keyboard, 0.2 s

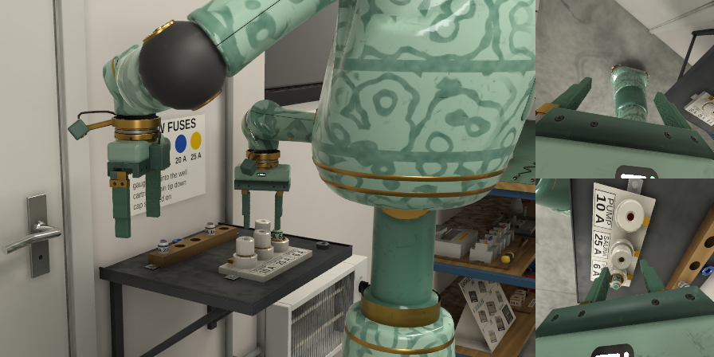R -7 386 1446, 0 100 1, -99 0 10, 52. L -188 273 1039, 0 100 0, 20 0 98, 110. Base. Camera 1369, 0 20 98, 100 -1 0

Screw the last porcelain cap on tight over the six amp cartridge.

R> a1 r6 w39 q24
